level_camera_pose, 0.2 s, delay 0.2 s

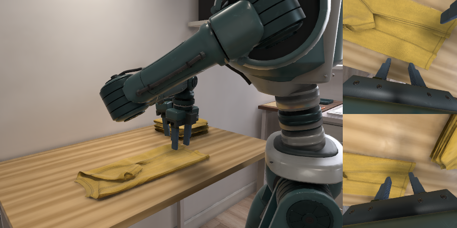R -10 303 992, 7 100 0, 43 -3 90, 47. L 24 300 832, -7 100 5, 68 2 73, 47. Base. Camera 1186, -1 23 97, 100 2 0
R497576498507600500543497590047 L506575458493600505568502573047 B500500500

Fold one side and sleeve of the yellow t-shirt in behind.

R499579500507600496565499576047 L513579469492600506573502568047
